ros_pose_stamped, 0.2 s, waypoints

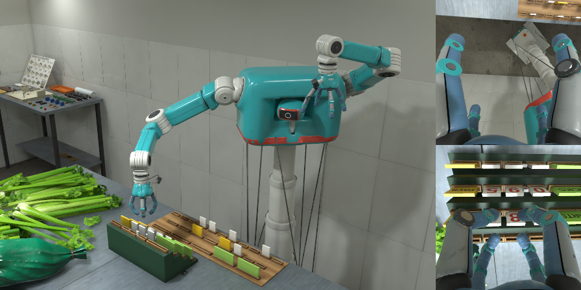R 253 -634 173, 7 1 -100, 100 -5 7, 38, tips 0 -26 123, 26 0 123, 0 26 123, -25 0 123. L 419 -2 621, 0 0 -100, 0 -100 0, 126, tips 0 73 123, 73 0 123, 0 -73 123, -73 0 123. Base. Camera 1857 -574 1063, -92 13 -36, 14 99 1
right_pose: {position: {x: 0.2530, y: -0.6337, z: 0.1733}, orientation: {x: 0.725, y: 0.688, z: 0.028, w: 0.018}}
right_gripper: {position: 0.0378}
right_thumb: {thumb_x: 0.0000, thumb_y: -0.0256, thumb_z: 0.1231}
right_index: {index_x: 0.0255, index_y: 0.0000, index_z: 0.1229}
right_middle: {middle_x: 0.0000, middle_y: 0.0256, middle_z: 0.1231}
right_ring: {ring_x: -0.0252, ring_y: 0.0000, ring_z: 0.1229}
left_pose: {position: {x: 0.4188, y: -0.0020, z: 0.6208}, orientation: {x: -1.000, y: 0.000, z: 0.001, w: 0.000}}
left_gripper: {position: 0.1261}
left_thumb: {thumb_x: 0.0000, thumb_y: 0.0727, thumb_z: 0.1231}
left_index: {index_x: 0.0728, index_y: 0.0000, index_z: 0.1231}
left_middle: {middle_x: 0.0000, middle_y: -0.0728, middle_z: 0.1231}
left_ring: {ring_x: -0.0728, ring_y: 0.0000, ring_z: 0.1231}
base: {forward: 0.0000, left: 0.0000, turn_left: 0.000}

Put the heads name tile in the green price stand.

right_pose: {position: {x: 0.3306, y: -0.5133, z: 0.1433}, orientation: {x: 0.725, y: 0.688, z: 0.028, w: 0.027}}
right_thumb: {thumb_x: 0.0000, thumb_y: -0.0253, thumb_z: 0.1225}
right_index: {index_x: 0.0257, index_y: 0.0000, index_z: 0.1229}
right_middle: {middle_x: 0.0000, middle_y: 0.0258, middle_z: 0.1231}
right_ring: {ring_x: -0.0254, ring_y: 0.0000, ring_z: 0.1229}
left_pose: {position: {x: 0.4185, y: -0.0026, z: 0.6204}, orientation: {x: -1.000, y: 0.000, z: 0.001, w: 0.000}}
